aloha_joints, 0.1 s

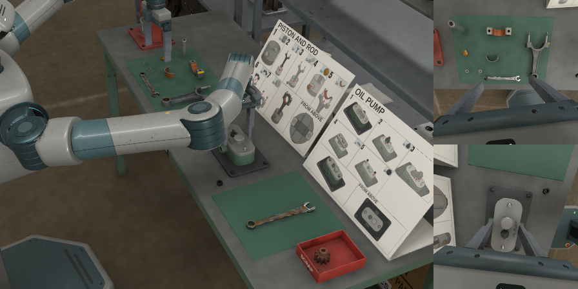R joints 105 40 -104 87 -79 86 -36, 676 -276 861, 0 0 -100, -99 15 0, 72. L joints 104 33 -88 86 101 -100 54, 660 196 953, 0 0 -100, 0 -100 0, 128. Torso joints 544. Base. Camera -193 -1442 1958, 45 65 -61, 84 -55 2
[1.814, 0.577, -1.542, 1.506, 1.763, -1.743, 0.949, 1.00, 1.828, 0.696, -1.821, 1.511, -1.373, 1.499, -0.636, 0.56, 0.544, 0.000, 0.000, 0.000]

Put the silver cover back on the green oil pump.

[1.814, 0.577, -1.542, 1.505, 1.763, -1.743, 0.949, 1.00, 1.826, 0.697, -1.822, 1.514, -1.373, 1.498, -0.634, 0.67, 0.544, 0.000, 0.000, 0.000]
